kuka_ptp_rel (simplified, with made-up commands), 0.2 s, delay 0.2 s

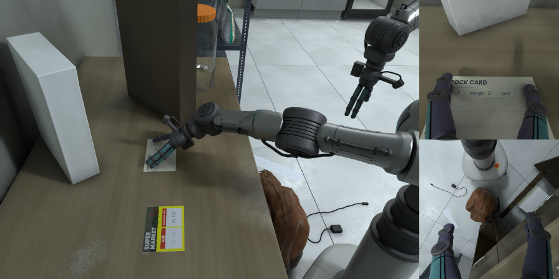R joints 155 1 60 107 -25 -63 -21, 216 24 142, 0 0 -100, 0 100 0, 83, tips 0 -50 96, 8 49 97, -8 49 97. L joints 92 23 43 32 70 43 -9, 557 385 11, 57 60 -56, 70 -71 -6, 83, tips 0 50 96, 8 -49 97, -8 -50 97. Torso joints 185. Camera 53 757 531, 51 -60 -61, -74 -67 4

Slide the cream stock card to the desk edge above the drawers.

L: PTP_REL {A1 5.48, A2 3.21, A3 -2.89, A4 13.99, A5 -6.12, A6 3.88, A7 9.88}
